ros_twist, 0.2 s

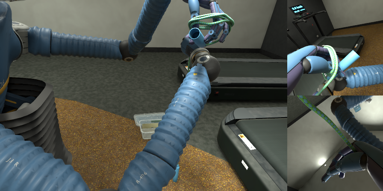R 910 100 849, 65 73 22, -76 64 12, 10, tips 15 5 143, 19 32 126, 5 28 113, -9 24 107. L 801 -127 899, -6 -39 -92, -83 53 -17, 24, tips 17 -28 145, 26 -67 142, 7 -67 142, -9 -104 138. Camera 586 -652 1001, 11 87 -47, 99 -11 4

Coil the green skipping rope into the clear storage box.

right_twist: {linear: {x: 0.000, y: 0.000, z: 0.000}, angular: {x: 0.00, y: 0.00, z: 0.00}}
right_gripper: {position: 0.009}
right_thumb: {thumb_x: 0.000, thumb_y: 0.000, thumb_z: 0.000}
right_index: {index_x: 0.000, index_y: 0.000, index_z: 0.000}
right_middle: {middle_x: 0.000, middle_y: 0.000, middle_z: 0.000}
right_ring: {ring_x: 0.000, ring_y: 0.000, ring_z: 0.000}
left_twist: {linear: {x: 0.000, y: 0.000, z: 0.000}, angular: {x: 0.00, y: 0.00, z: 0.00}}
left_gripper: {position: 0.009}
left_thumb: {thumb_x: 0.000, thumb_y: 0.000, thumb_z: 0.000}
left_index: {index_x: 0.000, index_y: 0.000, index_z: 0.000}
left_middle: {middle_x: 0.000, middle_y: 0.000, middle_z: 0.000}
left_ring: {ring_x: 0.000, ring_y: 0.000, ring_z: 0.000}
